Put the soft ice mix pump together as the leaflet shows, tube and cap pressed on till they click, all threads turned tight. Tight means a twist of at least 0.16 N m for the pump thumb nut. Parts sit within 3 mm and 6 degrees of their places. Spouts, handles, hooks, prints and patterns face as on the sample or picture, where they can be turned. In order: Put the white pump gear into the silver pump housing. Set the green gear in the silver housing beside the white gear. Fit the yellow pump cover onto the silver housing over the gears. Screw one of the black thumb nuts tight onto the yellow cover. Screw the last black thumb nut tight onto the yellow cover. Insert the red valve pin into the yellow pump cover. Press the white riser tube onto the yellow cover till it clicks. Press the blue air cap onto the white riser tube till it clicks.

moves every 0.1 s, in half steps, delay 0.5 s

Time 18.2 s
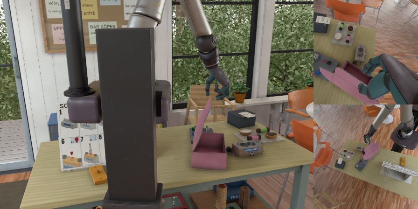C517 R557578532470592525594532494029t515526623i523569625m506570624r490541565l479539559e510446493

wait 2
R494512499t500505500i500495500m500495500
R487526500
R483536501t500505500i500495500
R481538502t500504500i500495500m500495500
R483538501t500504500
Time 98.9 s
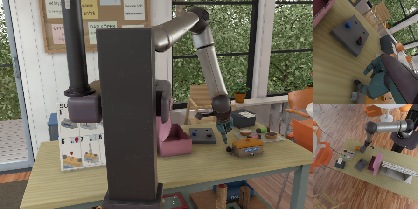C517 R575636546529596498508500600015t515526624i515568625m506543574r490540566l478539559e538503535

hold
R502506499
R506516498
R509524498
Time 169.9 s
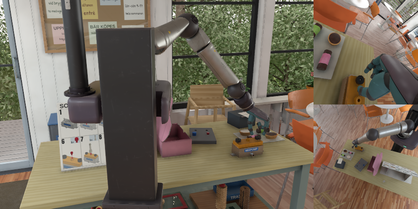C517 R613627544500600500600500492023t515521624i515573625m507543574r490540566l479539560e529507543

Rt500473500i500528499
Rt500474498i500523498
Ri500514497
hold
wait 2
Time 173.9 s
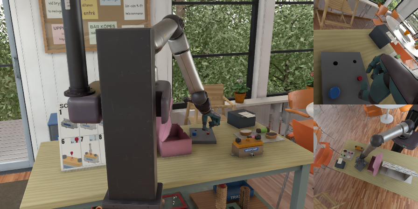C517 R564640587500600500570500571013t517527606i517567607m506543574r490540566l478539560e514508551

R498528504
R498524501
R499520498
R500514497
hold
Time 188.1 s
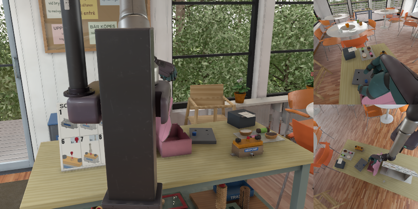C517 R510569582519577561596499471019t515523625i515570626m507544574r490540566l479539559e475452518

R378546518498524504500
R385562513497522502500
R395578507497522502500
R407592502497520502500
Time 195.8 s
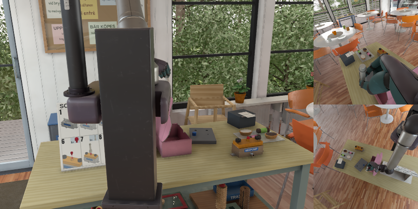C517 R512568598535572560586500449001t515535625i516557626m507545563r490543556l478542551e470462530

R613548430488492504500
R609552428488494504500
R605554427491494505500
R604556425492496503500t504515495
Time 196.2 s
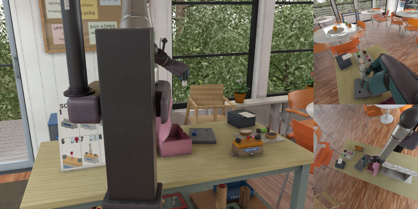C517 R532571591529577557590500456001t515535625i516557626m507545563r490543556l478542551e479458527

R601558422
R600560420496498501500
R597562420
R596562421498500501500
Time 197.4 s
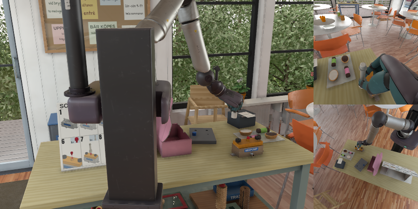C517 R589603551521584550592500461001t517535625i516557626m507545563r490543556l478542551e523476531

R501528494t500515495
R498512497
hold
hold
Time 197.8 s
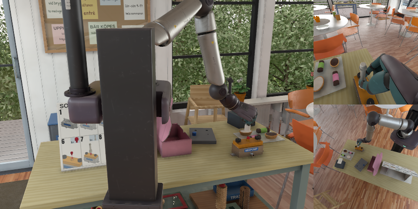C517 R600613541523582552591500459001t517535625i516558626m507545563r490543556l478542551e539486525

hold
hold
R497498500
R496498498
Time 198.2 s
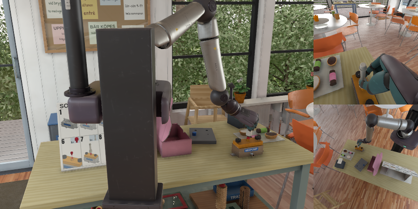C517 R601618540524582552591500459001t516535625i516558626m507545563r490543556l478542551e543492525

hold
R496498498
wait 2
R498500497498500497500
R498502497496500495500
R496506498
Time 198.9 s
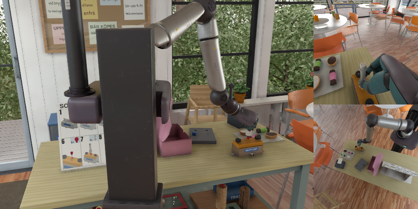C517 R601618540524582551591500459001t516535625i516558626m507545563r490543556l478542551e543492525

R496508498
R498506497499500498500
Rt500515495i503485495
hold
hold
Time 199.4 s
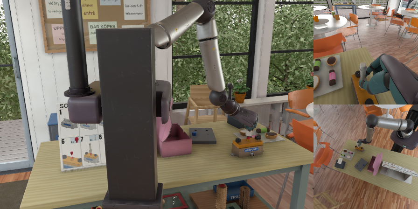C517 R600618540525583550591498459001t516535625i516558626m507545563r490543556l478542551e542492526

R499500498
R499506498
R499510498
R499512498
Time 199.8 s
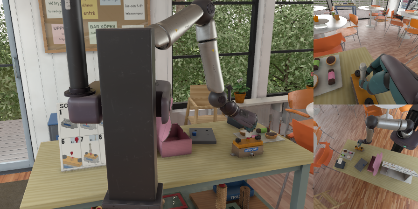C517 R600620540525583550591497459001t516535625i516558626m507545563r490543556l478542551e542494527

R499512498
R499512498t503514495
R499512498
R499512498
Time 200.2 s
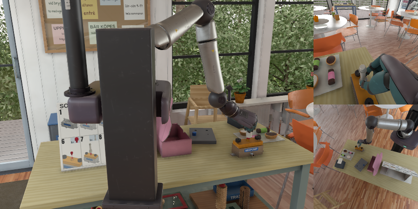C517 R600620540526583550591497459001t514536624i517558626m507545563r490543556l478542551e542494527

R496514498
R499498498500500500500
R497496500
hold
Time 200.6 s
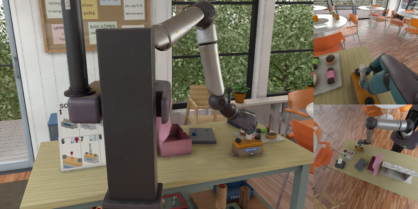C517 R600622540526583550591497459001t514536624i517558626m507545563r490543556l478542551e542497528

Rt503513496i501484494
hold
hold
R496496498
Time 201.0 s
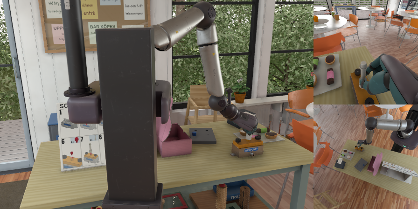C517 R601623540526583550591496459000t516537624i517559626m507545563r490543556l478542551e543498528

R496492498
hold
hold
hold
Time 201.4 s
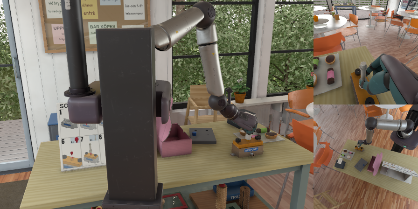C517 R600623540526583550591496459001t516536624i516558626m507545563r490543556l478542551e543497528

R498488497499500496500
R496480498499500493500
R496480498498500491500
R497488500499500493500
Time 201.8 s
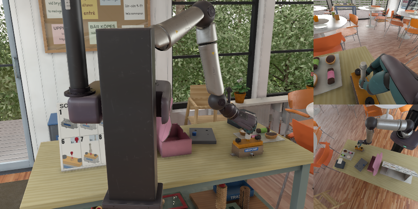C517 R600622540526583550591496459001t516536624i516558626m507545563r490543556l478542551e542496528

hold
hold
hold
hold
hold
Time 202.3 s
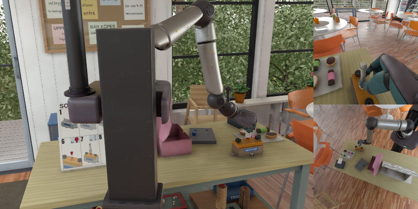C517 R600620540528582549591494459001t516536624i516558626m507545563r490543556l478542551e541495529

R500500497
hold
R500502497
R499504498
R499508498
R499512498
R499512498
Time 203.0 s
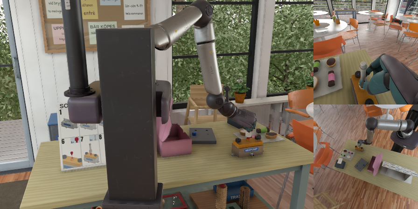C517 R600619540530582549591492459001t516536624i516558626m507545563r490543556l478542551e541496529

R499512498
R498512497t501513496i503484494
R498512497
R496514498
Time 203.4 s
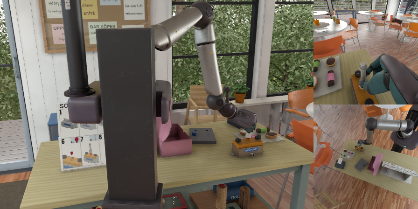C517 R600620540530582549591492459001t516536624i516558626m507545563r490543556l478542551e541497529

R497518500
R499498498500500500500
R502486499
hold
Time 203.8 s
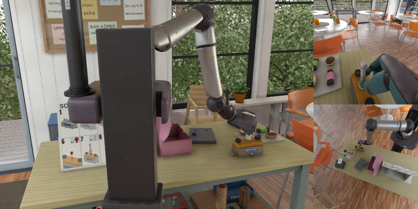C517 R600623540530582549591492459001t516536624i516558626m507545563r490543556l478542551e542499530

hold
hold
hold
R496496498
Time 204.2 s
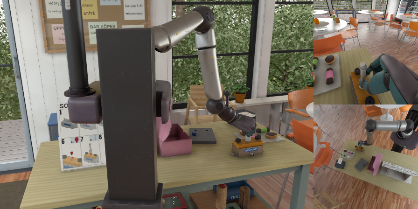C517 R600624540530582549591492459001t516535624i516558626m507545563r490543556l478542551e542501530

R496492498
hold
hold
hold
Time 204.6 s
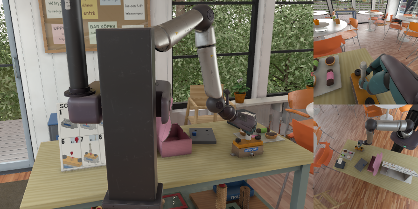C517 R600623540530582549591491458001t516535624i516558626m507545563r490543556l478542551e542499530

R499488498500500503500
R500478500501500504500
R500478500501500504500
R499488498501500504500
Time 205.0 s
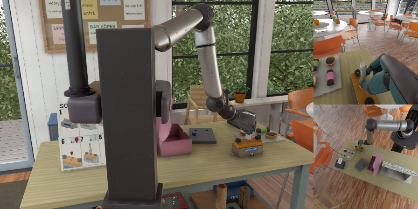C517 R600622540530582549591491458001t516535624i516558626m507545563r490543556l478542551e542499530

R499496498
hold
hold
hold
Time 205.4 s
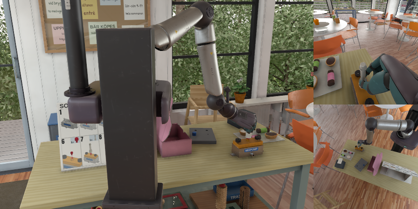C517 R600621540529582549591493458001t516535624i516558626m507545563r490543556l478542551e541497529

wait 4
R496502498
R496506498
R497510500
R499512498
R499512498
R499512498
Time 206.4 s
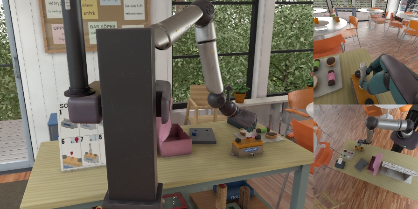C517 R600620540528582549591494458001t516535624i516558626m507545563r490543556l478542551e541495528

R499512498
R499512498
R499512498
R499512498
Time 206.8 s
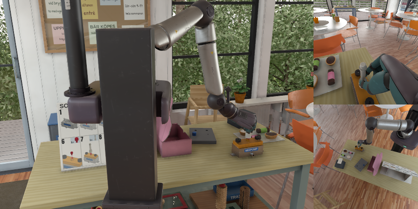C517 R600621540528582549591494458001t516535624i516558626m507545563r490543556l478542551e542496529

R499510498
hold
hold
Rt501515495i502482493
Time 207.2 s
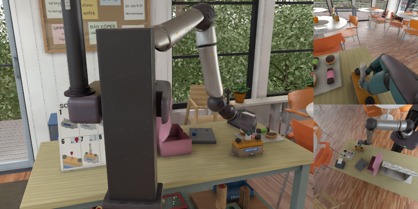C517 R600624540528582549591494458001t516535624i516558626m507545563r490543556l478542551e542499529

Rt503525489i505473487m500500501r500499501l501499501
Rt504533484i507466481
hold
Ri508465480m500500499r500501500
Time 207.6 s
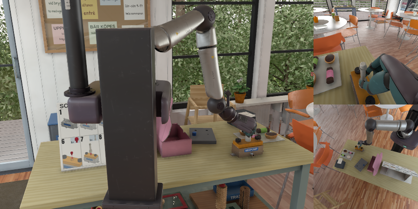C517 R600625540528582550591494458001t516535624i516558626m507545563r490543556l478542551e543500529

R498506497r500501499
R498510497l500501499
R496514498
R496518498
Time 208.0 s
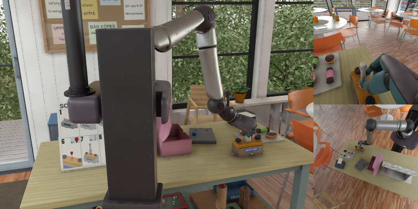C517 R600625540528582550591494458000t516536624i516557626m507545563r490543556l478541551e543500529

R496520498
R496524498
R496526498t502533483i507466481
R496530498
